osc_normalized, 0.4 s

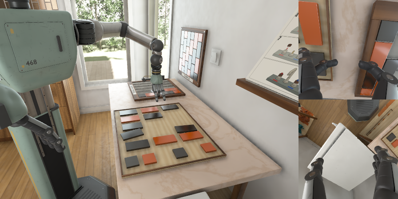R 469 -290 290, 0 0 -100, 0 100 0, 126, tips 0 -75 145, 23 74 147, 0 74 147, -23 74 147. L 311 551 59, 1 0 -100, -70 71 -1, 47, tips 0 33 129, 23 -98 133, 0 -32 131, -23 -103 129. Base. Camera 782 -355 520, -45 78 -44, 87 50 0

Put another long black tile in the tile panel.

[0.000, 0.000, 0.000, 0.000, 0.000, 0.000, -1.00, 0.000, 0.000, 0.000, 0.000, 0.000, 0.000, 0.000, 0.000, 0.000, 0.000, 0.000, 0.000, 0.228, -0.535, -0.055, 0.006, 0.002, 0.001, 0.25, 0.000, 0.000, 0.000, 0.000, 0.000, 0.000, 0.000, 0.000, 0.000, 0.000, 0.000, 0.000, 0.000, 0.000, 0.000]
